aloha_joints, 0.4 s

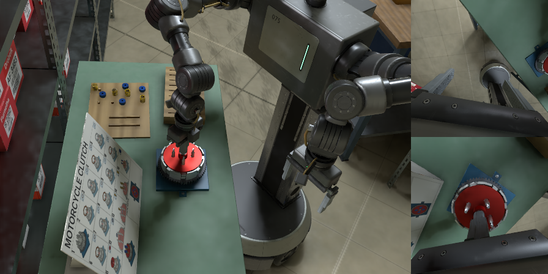R joints 102 -2 -113 87 -67 14 79, 510 -3 107, 0 0 -100, -98 -19 0, 0. L joints -30 137 33 116 -64 31 149, 444 389 294, 0 0 -100, 0 -100 0, 110. Torso joints 777. Camera 1080 665 1151, -47 -48 -74, -78 62 9
[-0.530, 2.386, 0.573, 2.025, -1.124, 0.545, 2.598, 1.00, 1.784, -0.043, -1.977, 1.511, -1.169, 0.236, 1.372, 0.00, 0.777]

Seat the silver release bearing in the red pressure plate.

[-0.524, 2.387, 0.574, 2.026, -1.127, 0.550, 2.598, 1.00, 1.800, -0.028, -1.962, 1.542, -1.180, 0.236, 1.385, 0.22, 0.776]
